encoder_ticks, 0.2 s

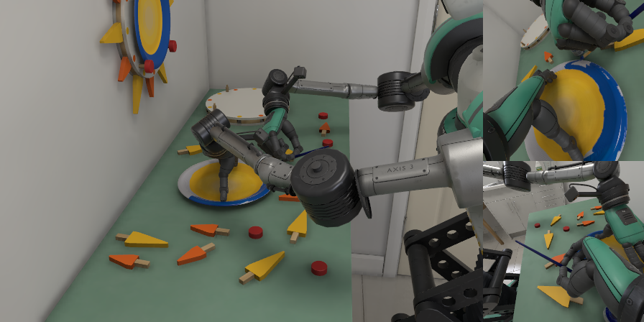R joints 40 50 -28 97 112 -86 -18, 420 -163 63, -59 38 -71, 51 86 3, 0, tips 17 38 106, 19 54 108, 7 45 62, -10 43 56, -22 42 51. L joints 79 1 -70 52 86 -62 -44, 575 -133 2, 0 -1 -100, -8 100 -1, 96, tips 15 36 107, 21 -130 107, 4 -130 109, -13 -131 105, -31 -125 83. Torso joints 191. Base. Camera 331 878 603, 18 -87 -46, -98 -19 -3
2507,2618,1730,3146,3318,1065,1846,0,17,38,106,19,54,108,7,45,62,-10,43,56,-22,42,51,2950,2054,1250,2636,3030,1337,1543,96,15,36,107,21,-130,107,4,-130,109,-13,-131,105,-31,-125,83,191,0,0,2048

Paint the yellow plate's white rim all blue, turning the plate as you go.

2452,2639,1746,3232,3294,1165,1920,0,20,59,95,26,30,81,7,45,62,-10,43,56,-22,42,51,2948,2051,1249,2627,3031,1337,1535,96,15,36,107,21,-129,107,4,-132,108,-13,-131,105,-31,-125,83,191,0,0,2048
